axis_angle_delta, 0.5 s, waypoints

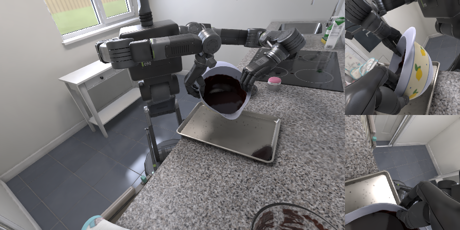R 342 148 148, -2 33 -95, -22 -92 -31, 0, tips 14 41 124, 17 53 125, 3 54 125, -13 51 122, -28 51 109. L 360 350 148, -8 -19 -98, -4 98 -19, 0, tips 16 -39 124, 23 -52 124, 5 -53 125, -12 -56 120, -27 -61 108. Camera 951 -54 543, -79 9 -61, 21 97 -13

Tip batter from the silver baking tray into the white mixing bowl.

right position: 0.0 0.0 0.1; rotation: 0.39 0.90 -0.20 0.5; thumb: 0.5 2.8 -1.4; index: 0.2 -1.8 -0.8; middle: 0.0 -0.6 -0.3; ring: 0.1 -0.6 -0.3; little: 0.0 0.0 0.0
left position: -0.1 0.0 0.1; rotation: 0.31 0.90 0.30 1.2; thumb: 0.3 -2.9 -1.5; index: -0.3 1.4 -0.7; middle: 0.0 1.0 -0.6; ring: 0.0 0.5 -0.2
